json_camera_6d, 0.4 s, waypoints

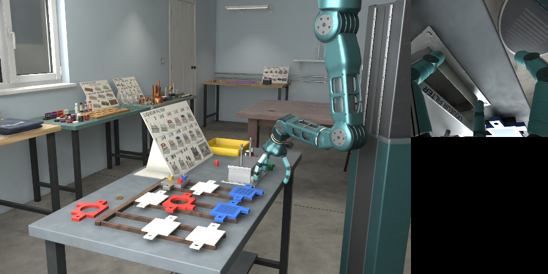R 254 151 1563, -16 95 28, 12 30 -95, 122, tips 0 -69 153, 60 35 153, -60 34 153. Base. Camera 1316, 1 -98 -22
{"arm": {"position": [0.254, 0.151, 1.563], "rotation": [0.980, 0.120, 0.161, 0.118, 0.302, -0.946], "gripper": 0.122, "thumb": [0.000, -0.069, 0.153], "index": [0.060, 0.035, 0.153], "middle": [-0.060, 0.034, 0.153]}, "base": [0.000, 0.000, 0.000]}

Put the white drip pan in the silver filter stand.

{"arm": {"position": [0.243, 0.149, 1.567], "rotation": [0.979, 0.121, 0.161, 0.119, 0.302, -0.946], "gripper": 0.122, "thumb": [0.000, -0.070, 0.152], "index": [0.059, 0.034, 0.153], "middle": [-0.060, 0.034, 0.153]}, "base": [0.000, 0.000, 0.000]}
